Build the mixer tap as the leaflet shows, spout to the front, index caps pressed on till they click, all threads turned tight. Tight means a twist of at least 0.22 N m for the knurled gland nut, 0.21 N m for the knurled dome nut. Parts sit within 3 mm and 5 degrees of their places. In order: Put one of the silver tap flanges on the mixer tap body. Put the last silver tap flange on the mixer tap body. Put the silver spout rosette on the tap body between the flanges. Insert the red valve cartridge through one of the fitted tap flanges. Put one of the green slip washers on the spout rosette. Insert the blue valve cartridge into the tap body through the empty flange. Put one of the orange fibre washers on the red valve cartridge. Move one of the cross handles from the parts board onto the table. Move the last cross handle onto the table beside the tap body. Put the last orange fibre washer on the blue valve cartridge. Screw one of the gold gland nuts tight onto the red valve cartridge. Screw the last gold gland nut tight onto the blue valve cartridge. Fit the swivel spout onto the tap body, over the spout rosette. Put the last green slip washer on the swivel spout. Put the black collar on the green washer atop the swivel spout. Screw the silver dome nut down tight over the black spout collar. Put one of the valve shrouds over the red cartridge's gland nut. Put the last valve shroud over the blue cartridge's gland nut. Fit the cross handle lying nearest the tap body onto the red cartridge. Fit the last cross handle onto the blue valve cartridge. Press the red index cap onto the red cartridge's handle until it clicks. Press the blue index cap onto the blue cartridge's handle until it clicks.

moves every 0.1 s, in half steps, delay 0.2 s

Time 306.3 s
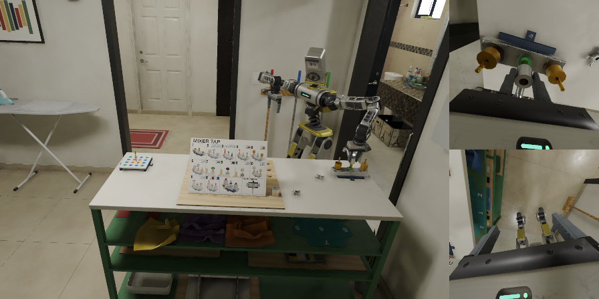C526 R596670763500600500458500591110e583626834 L703710642500599514400500499034e740633692

L500524500
L500512500
hold
hold
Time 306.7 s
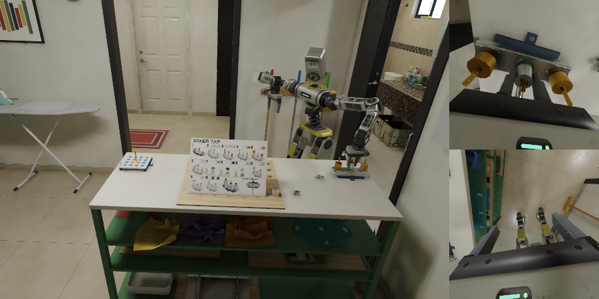C526 R596670763500600500458500591110e583626834 L703716642500599514400500499034e739634691

hold
L500500500500500500510
L500500500500500500509
hold
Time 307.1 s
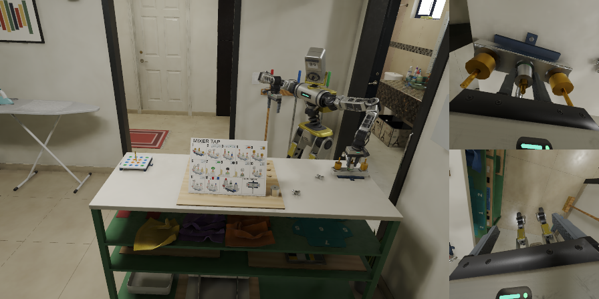C526 R596670763500600500458500591110e583626834 L703716642500599513400500499044e739634691

hold
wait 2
L498484501
L498464501
L500442500
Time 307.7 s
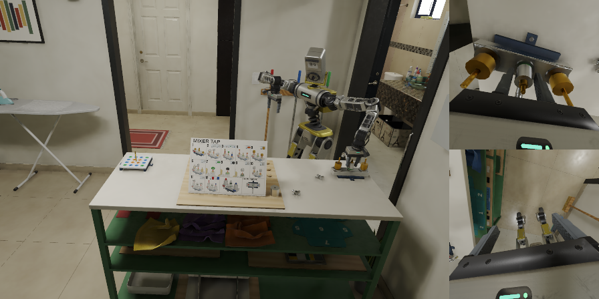C526 R596670763500600500458500591110e583626834 L703715642500599514400500499043e739634691

L496430498500498500500
L487434492492490499500
L478448484484482499500
L475470483482480499500
